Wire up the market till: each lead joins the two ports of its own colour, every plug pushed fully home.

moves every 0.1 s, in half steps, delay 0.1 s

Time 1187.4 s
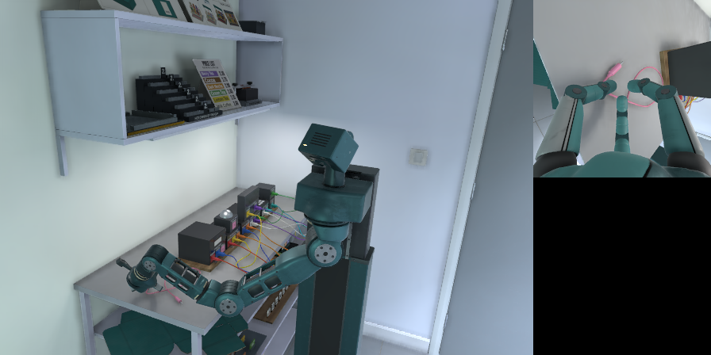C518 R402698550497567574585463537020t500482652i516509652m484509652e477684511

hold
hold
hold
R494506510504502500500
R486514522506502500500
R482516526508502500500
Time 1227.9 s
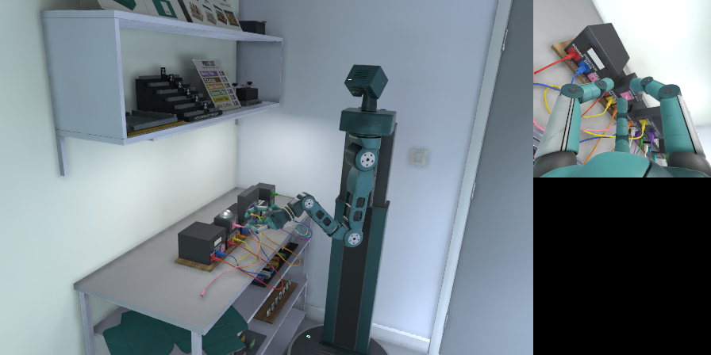C518 R485663607409528530515454588029t500476653i520511653m480512653e589678614

B560500500
B555500500
B548500500
B538500500
R502498504500500500500 B527500500
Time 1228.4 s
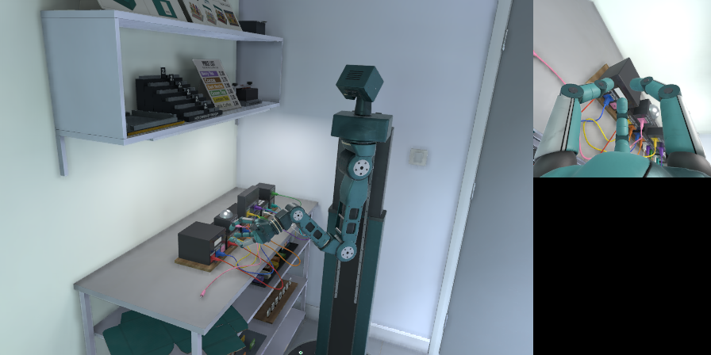C518 R473663581409528530515454588029t500476653i520511653m480512653e580678592

B514500500
R504498506
hold
hold
hold
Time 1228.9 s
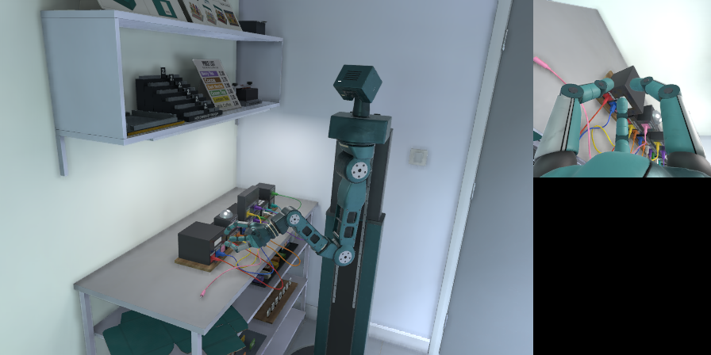C518 R471663575409528530515454588029t500476653i520511653m480512653e577678585

hold
R488516490496498486500t500501499i499499499m501499499
R480530484492496470500t500502500i499500500m501499500
R476536482493496464500
R476536482493494464500
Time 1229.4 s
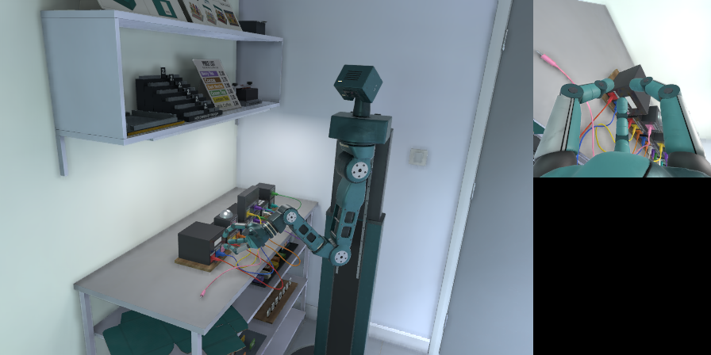C518 R468668572413542527507455589027t500478652i519511652m481511652e567677583

R478536480493494466500
R478534482491496466500
R478534482491496464500
R478534482493494464500
R478534482493494464500
